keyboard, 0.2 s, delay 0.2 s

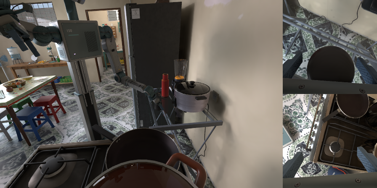R -466 41 578, 41 90 -14, 36 -30 -88, 110. L 130 631 1072, 46 87 20, 40 0 -92, 110. Camera 1422, -2 42 91, 100 6 0

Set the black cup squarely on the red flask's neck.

L> x43
